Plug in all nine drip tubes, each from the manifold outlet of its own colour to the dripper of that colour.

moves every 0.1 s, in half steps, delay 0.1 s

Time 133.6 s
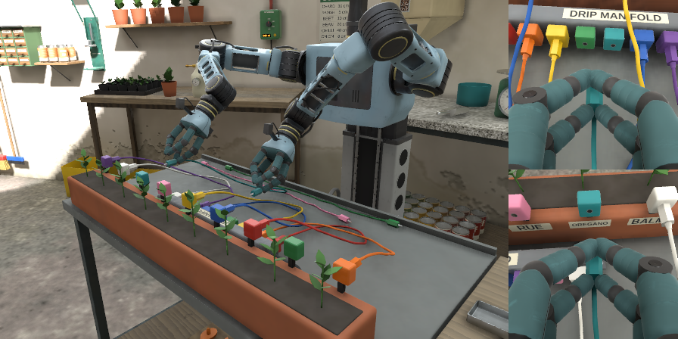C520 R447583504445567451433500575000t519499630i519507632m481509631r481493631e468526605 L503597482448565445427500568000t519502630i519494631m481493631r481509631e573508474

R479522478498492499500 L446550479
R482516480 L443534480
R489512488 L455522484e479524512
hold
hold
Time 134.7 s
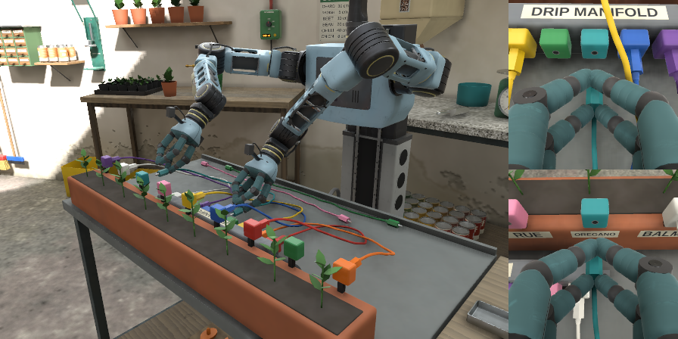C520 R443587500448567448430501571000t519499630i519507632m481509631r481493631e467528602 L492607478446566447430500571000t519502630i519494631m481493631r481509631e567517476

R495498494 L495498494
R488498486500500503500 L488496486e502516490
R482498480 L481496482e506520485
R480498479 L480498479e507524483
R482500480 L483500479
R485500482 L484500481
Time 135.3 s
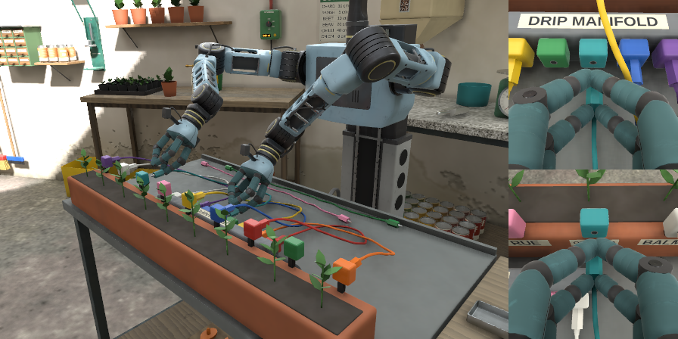C520 R440587497447567448430500571000t519499630i519507632m481509631r481493631e467528599 L489607476446566447430500571000t519502630i519494631m481493631r481509631e567520474

R485500482 L484500481
R484500481 L484502481
R482500480 L482502480
R479504478 L480504476e500522493
R476506476 L478506472e502526490
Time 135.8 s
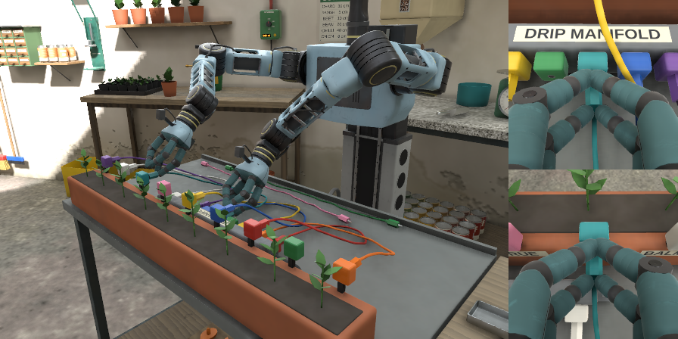C520 R437587494447567448430500571000t519499630i519507632m481509631r481493631e468529595 L486607473446566448430500572000t519502630i519494631m481493631r481509631e567523473

R474508474 L476506471e504528488
L478508472
R482508480 L480506479
R488506486 L486504485
R495502494 L496502492
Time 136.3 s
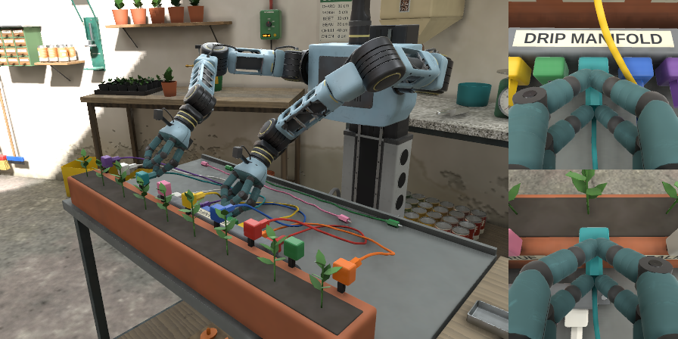C520 R436587494447568448430500571000t519499630i519507632m481509631r481493631e468529594 L485607472447567448430500572000t519502630i519494631m481493631r481509631e568526471

R503500500 L503500500
R507500505 L507498505
R507500505 L508498506
hold
R506498502
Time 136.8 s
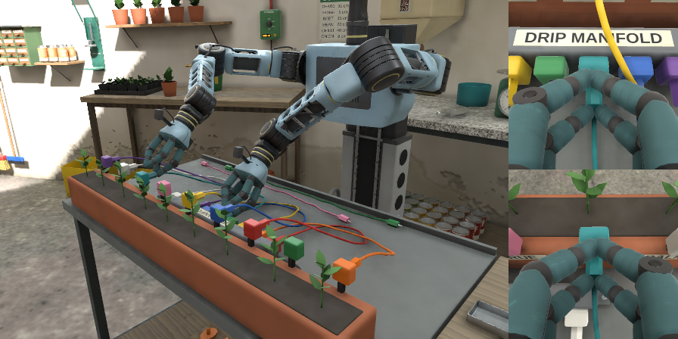C520 R436587494447567448430500571000t519499630i519507632m481509631r481493631e467529596 L486607472446566447430500571000t519502630i519494631m481493631r481509631e569525471

R506498502
hold
hold
R504498501t500529476i500455455m500456460r500544458 L503498502t500470477i500544458m500543459r500456460
R503498500t500510491i500474480m500475483r500525482 L502498501t500489491i500524481m500524482r500475482
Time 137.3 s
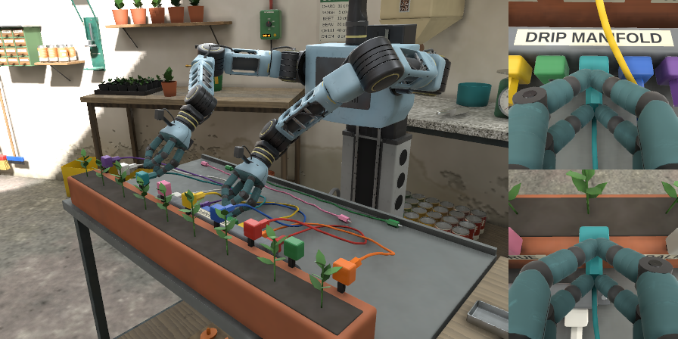C520 R436587494447567448430500571000t519499630i519507632m481509631r481493631e467529596 L486607472446565447430500571000t519502630i519494631m481493631r481509631e569524471

Rt500485500i500506497m500505498r500494498e501496491 Lt500514500i500493498m500493498r500505498
R505496503t500477501i500520499m500517500r500481500 L505496503t500523501i500480500m500481500r500517500
R517484514t500480502m500520501r500479500 L517484514m500479501r500520501
R528468527500502500500m500515501r500484501 L529468525m500484501r500515501
R533462533500506500500m500506500r500494500 L536454532500496500500m500494501r500506501
